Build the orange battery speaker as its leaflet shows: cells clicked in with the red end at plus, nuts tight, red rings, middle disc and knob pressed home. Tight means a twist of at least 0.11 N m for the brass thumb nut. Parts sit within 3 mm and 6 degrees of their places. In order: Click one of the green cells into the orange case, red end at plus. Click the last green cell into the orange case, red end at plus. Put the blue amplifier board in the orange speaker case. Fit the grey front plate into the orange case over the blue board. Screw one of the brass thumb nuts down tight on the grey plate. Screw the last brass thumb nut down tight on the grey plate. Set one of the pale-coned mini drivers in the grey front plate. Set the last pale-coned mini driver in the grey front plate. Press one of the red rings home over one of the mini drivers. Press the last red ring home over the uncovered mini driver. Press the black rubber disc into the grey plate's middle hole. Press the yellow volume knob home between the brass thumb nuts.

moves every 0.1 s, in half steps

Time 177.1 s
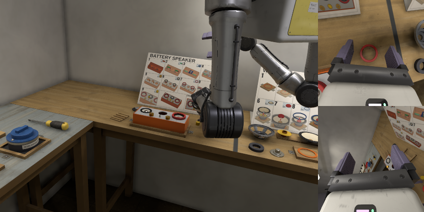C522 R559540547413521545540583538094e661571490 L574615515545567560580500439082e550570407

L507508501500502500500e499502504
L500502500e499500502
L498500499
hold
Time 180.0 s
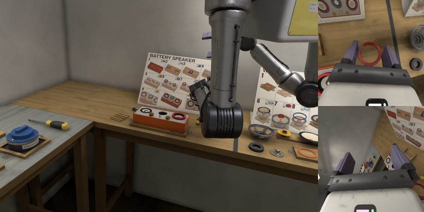C522 R559540547413521545540583538094e661571490 L570607516543567560582500442061e549570406

L391480515500472500500
L376498516502468501500
L371506516502466501500
L372510515500466500500
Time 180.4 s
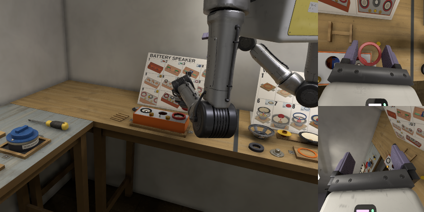C522 R559540547413521545540583538094e661571490 L542603519527567569593500463061e544570407

L369510515500466500500e470504517
L369510515500466500500e468504522
L373508513500466500500e474502528
L382508512500468500500e478502532
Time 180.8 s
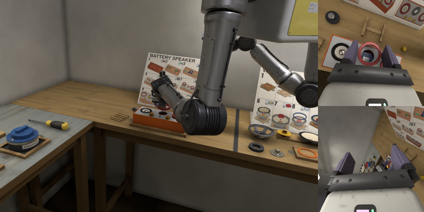C522 R559540547413521545540583538094e661571490 L517605522512566574599499485061e538571412

L399508511499474502500e481502529
L425506507499480502500e485502524
L455504504499488502500
L482502503500494500500
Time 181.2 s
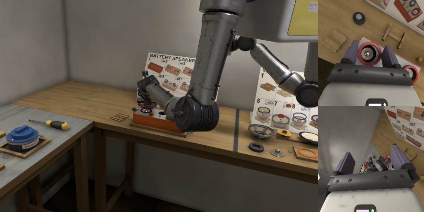C522 R559540547413521545540583538094e661571490 L497607524498567574600500503061e534571417

hold
L500500500
hold
hold
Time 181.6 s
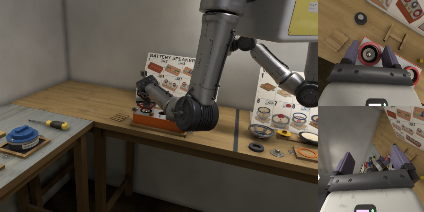C522 R559540547413521545540583538094e661571490 L496607524497567574600499504061e534571417

hold
hold
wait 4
L501510498
L501520498
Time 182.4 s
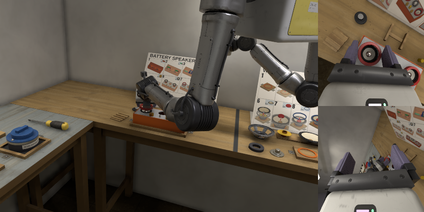C522 R559540547413521545540583538094e661571490 L496608524497567574600500504061e534571417

L501522498
L500518500
L500514500
L503514497
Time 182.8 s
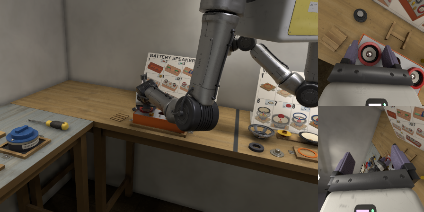C522 R559540547413521545540583538094e661571490 L496611524497566575600500504061e534571417

L504518495
L505524494
L506530492
L506532492497500500500
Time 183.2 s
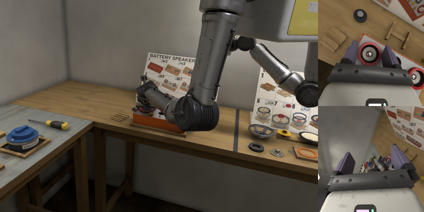C522 R559540547413521545540583538094e661571490 L496611524497565576600500504062e535571416

hold
L506530492
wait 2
L504516495494500500510
L501506498494500500509
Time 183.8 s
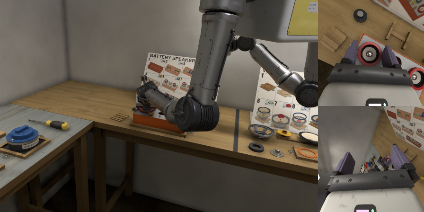C522 R559541548413521545540583538094e661571490 L496612524497565576600500504061e535571416

L500502500496500499500
hold
hold
hold
hold
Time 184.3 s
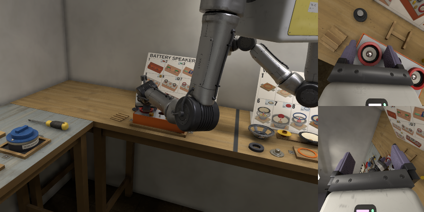C522 R559540547413521545540583538094e661571490 L496612524497566575600500504070e535571417

hold
L499482504500502500500
L497466513500506500500
L485470542502518501500e446496530
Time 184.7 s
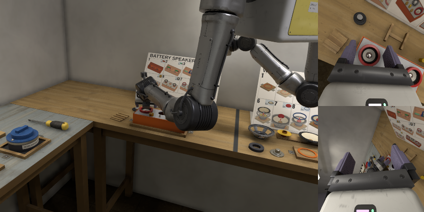C522 R559540547413521545540583538094e661571490 L496608525499566575600500502070e533571418

L475488573503530500500e411488558
L466504592503538500500
L467516598503542500500
L469522595504542498500
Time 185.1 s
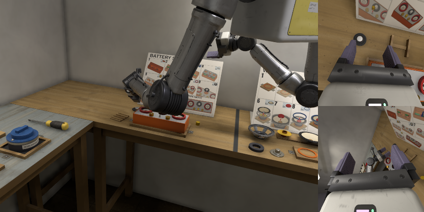C522 R559540547413521545540583538094e661571490 L489609546522565573596500471070e514567435

L470524585503538497500
L478524563501528498500
L488524539502518501500
L497518516500510500500
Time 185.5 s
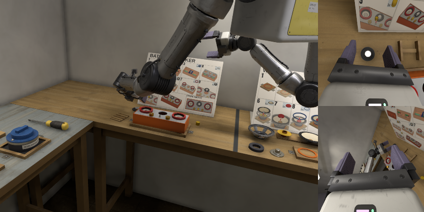C522 R559540547413521545540583538094e661571490 L485614558536563569589500454070e505558457

L499508504
hold
hold
hold
L499522502500500500468
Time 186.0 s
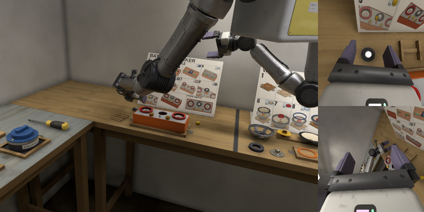C522 R559540547413521545540583538094e661571490 L485615558536563568588499453070e505557459

L497544500
L500546500
L500538500
L500524500
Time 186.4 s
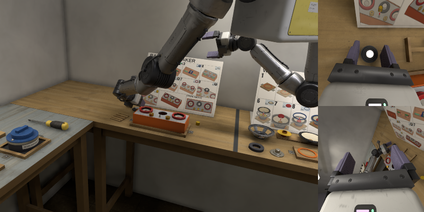C522 R559540547413521545540583538094e661571490 L484623558537563568588499453050e506555466

L500510500499500502500
hold
hold
hold
